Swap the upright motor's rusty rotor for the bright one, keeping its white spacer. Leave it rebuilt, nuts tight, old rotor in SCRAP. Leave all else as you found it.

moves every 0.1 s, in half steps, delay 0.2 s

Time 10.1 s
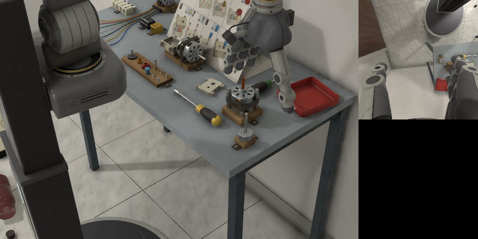C539 R537666488500600500454500589152t500408676i530590678m500590678r470590678e450558512

hold
Ri500503499r500503499
Ri500513494r500513494
Ri500520490r500520490
Ri500528482r500528482
Ri500522485r500522485
Ri500515489r500515489
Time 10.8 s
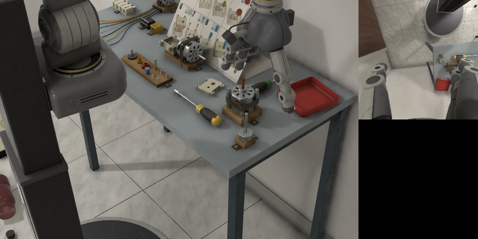C539 R537666488500600500454500589152t500408676i530601674m500590678r470601674e450558512

Ri500508494r500508494
hold
Rt500501500m500499500
R501504518t500509500m500491500
R500510548t500512500m500488500
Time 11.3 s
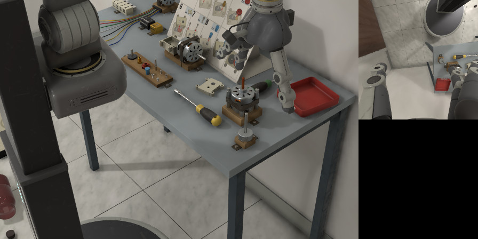C539 R537666488500600500454500589152t500407676i530624657m500590678r470624657e449558512

R502516579500498500500t500511500m500489500
R501522599500496500500t500509499m500490499
R502524606500496500500t500508499m500489499
R502524606t500507500m500489500
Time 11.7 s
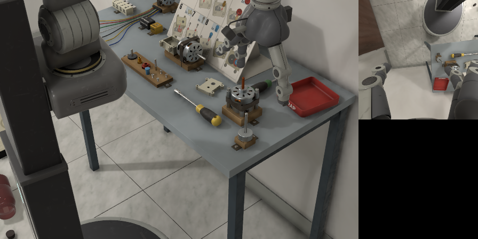C539 R537668497500600500453500588137t500418676i530623658m500578679r470623658e449557515

R502522609500496500500t500507500m500488500
R502522609t500507500m500488500
R502524609501496499500t500508500m500488500
R500526608t500508500m500488500
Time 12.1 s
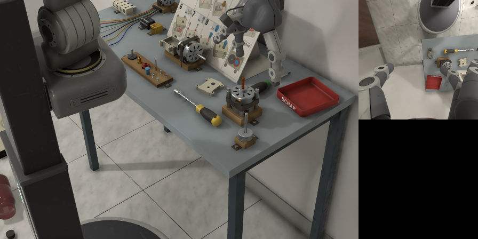C539 R538673521500600499451501587116t500426676i530623658m500566678r470623658e451557519

R500528608503496500500t500508499m500488499
R502532606t500509500m500488495e545516499
R504542602500498500500t500509500m500488489
R502550598500496500500t500510500m500487483
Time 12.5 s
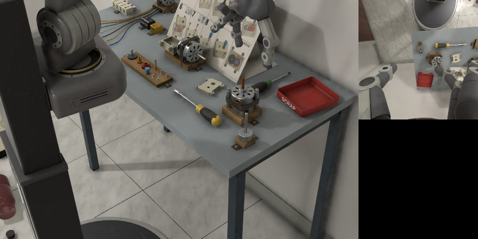C539 R538679545500600499449500586093t500434676i530623658m500551678r470623658e457558522

R501558594t500510500m500489487
R501566588t500510499m500489492
R501570575501498499500t500511493m500490498
R500570559t500512488m500487499
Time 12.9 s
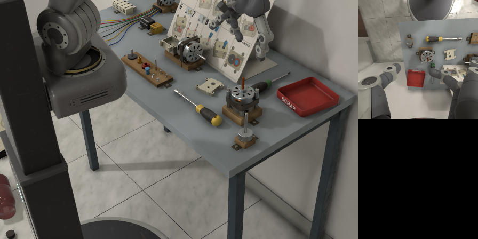C539 R538690567499600499448501585066t500445676i530623658m500534662r470623658e471564524

R501558543503498497500t500512484m500489500
R502540526t500513487m500495500
R501522513t500510492m500496500
R501510507t500507497
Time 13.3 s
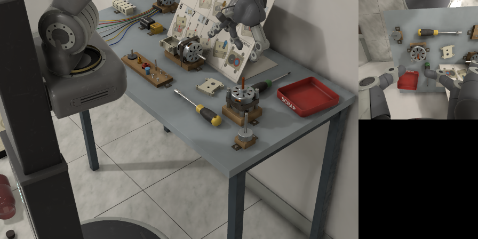C539 R538705581500600499447500585039t500459666i530623658m500521660r470623658e484571529

R501504501t500505500
Rt500505501
Rt500508500
hold
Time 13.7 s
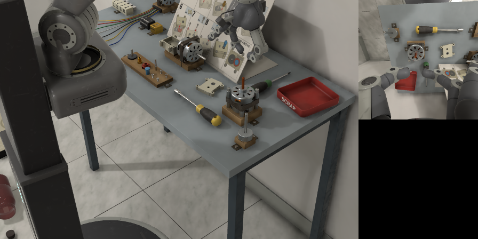C539 R538708583500600500446500584025t500470657i530623658m500518660r470623658e486573531

Rt500506500
Rt500505500
R500500500t500500499m500498499
Rt500503498i500498501m500493497r500498501
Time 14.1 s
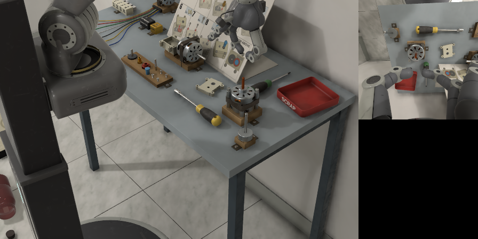C539 R538708583500600500446500584018t500476658i530623658m500518660r470623658e486573530

Rt500501499i500501499m500498499r500501499
R504504499499510501500t500504499i500499501m500495498r500499501
R510510496499526501500t500501501i500503497m500504502r500503497
R516518494500542500500i500505496r500505496
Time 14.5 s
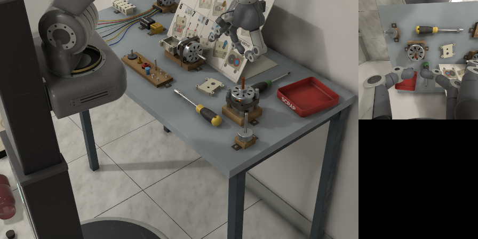C539 R538708583500600500446500584011t500479657i530620661m500513658r470620661e486573530

R519522491500554500500
R522522491500560500500
R524524491500560500500
R522524491500560500500
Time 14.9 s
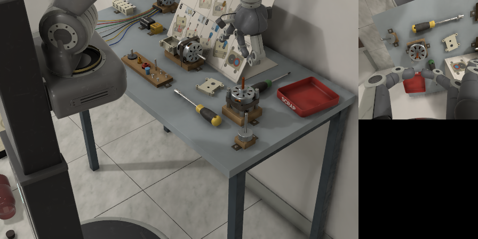C539 R541712581500600500473500596013t500480658i530622660m500517660r470622660e489575533

R523524490501562499500
R519534491501552499500
R513548494500536500500
R509548498499522499500
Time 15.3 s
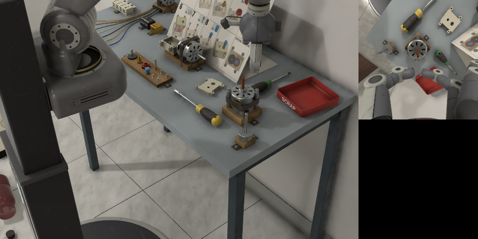C539 R547717580499600500520500598014t500480658i530623658m500517660r470623658e492578536

R503536500
R499520499
R499510499
hold
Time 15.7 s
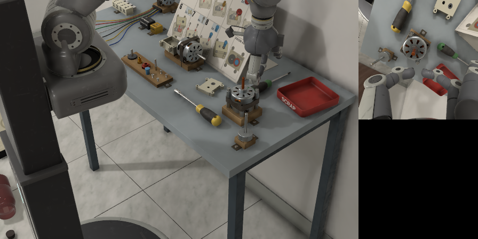C539 R549726579500600500539500592014t500480658i530623658m500517660r470623658e497583540

hold
hold
hold
hold
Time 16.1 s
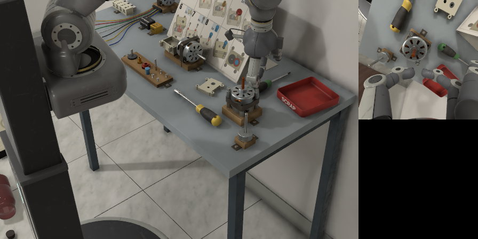C539 R549728579500600500538500592014t500480658i530623658m500517660r470623658e498583540

R500522500500502500500t500501500i500501498m500499500r500501498
R499542501t500503499i500500499m500496498r500500499e524526503
R501544501500502500500t500501500i500502498m500499500r500502498e524526503
R500532500i500503497r500503497
R500516500i500503497r500503497
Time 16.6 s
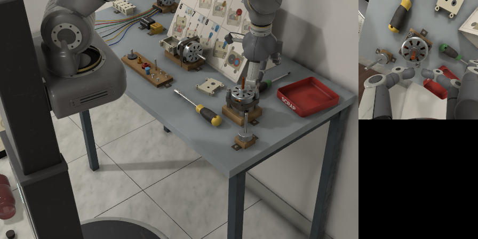C539 R549732579500600500539500592012t500481657i530621660m500516660r470621660e500586541

Ri500503497r500503497
Ri500503497r500503497
Ri500506495r500503497
Rt500504500m500496500r500506494
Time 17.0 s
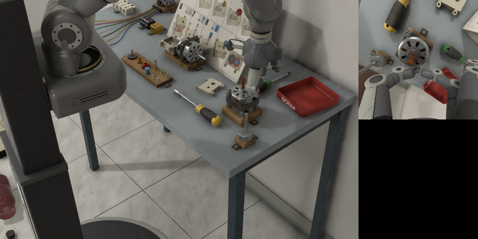C539 R549737579500600500540500592011t500481658i530619662m500516660r470619662e502589541

Rt500505500m500495500
Ri500503497
Rt500501500m500495500
Rt500499500m500495500
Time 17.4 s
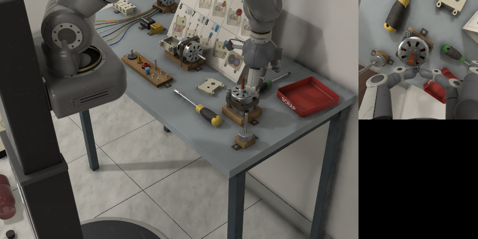C539 R549737579500600500540500592005t500484658i530624658m500512660r470619662e502589541

Rt500502499m500496498r500505495
R500500500500494500500t500503498i500501499r500504497
R497500500500464500500t500505498i500500499m500496497r500503498
R497502500500430500500r500502498
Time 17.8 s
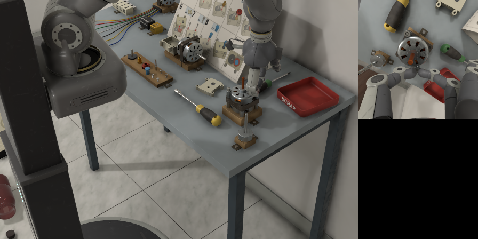C539 R549736579500600500539500592003t500484658i530621660m500510660r470619662e502589541

R497502500501416501500i500500499m500495497r500499500
R497502500501414501500t500505498i500502499m500494497r500499501
R497502500500414500500t500506497m500493496
R497502500500414500500i500503498m500492496r500502498
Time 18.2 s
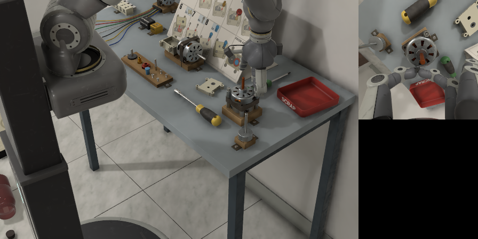C539 R549736579500600500489500599003t500485658i530616664m500511660r470617663e504590537

R497502500500414500500
R497502500500420500500t500507496i500498501m500490495r500499500
R497502500500450500500m500490494r500496503
Rt500508496m500489494r500494505
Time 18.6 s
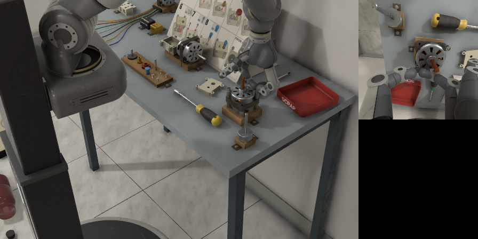C539 R548736579500600500430500572003t500485658i530618663m500511660r470618663e506592531

R500502500t500508495i500503498m500488493r500493505
Rt500509495i500504497r500496503
Rt500507496i500503498m500490494r500500499
R499502501500506500500t500502499i500499500m500496498r500503498
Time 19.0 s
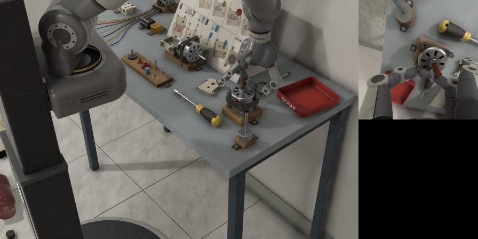C539 R548736579500600500420500561002t500485658i530613667m500511660r470612667e506593529

R499502501500514500500t500499500i500498501m500501500
R500502500500542500500t500498500m500502500
R500502500500572500500t500497500m500503500
R501500501500592500500
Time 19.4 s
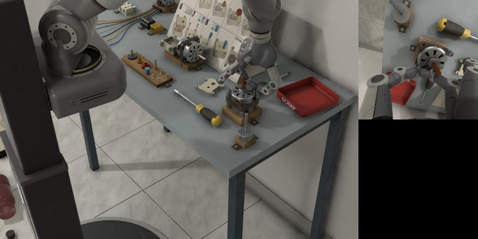C539 R548737579500600500426500567003t500484658i530612667m500511660r470614666e506593530

R501500501500604500500
R501500501500612500500t500501500i500504498m500502500r500503498
R503500500500614500500i500507495r500507495e490492531
R501500499500614500500i500510492r500508494
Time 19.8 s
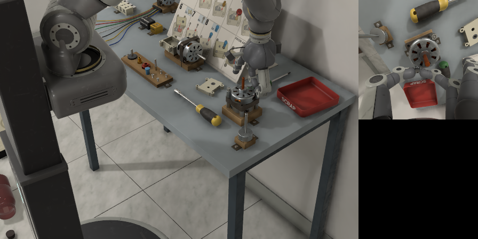C539 R548737579500600500489500599008t500482658i530612667m500513660r470614666e504590536

R500500497500614500500i500508493r500506495
R501498499500612500500
R503498500500606500500i500503497r500503497
R501500499500568500500i500502498
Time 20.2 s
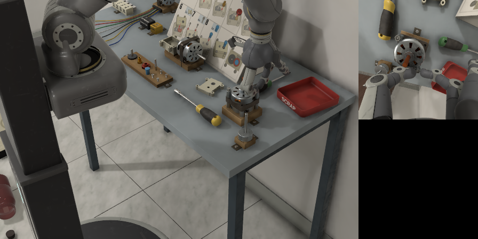C539 R549737579500600500570500572008t500483658i530621660m500515660r470622659e501588544

R500500500500524500500i500502499
Rr500503497
Rr500505496
Rt500504500m500497500r500504497
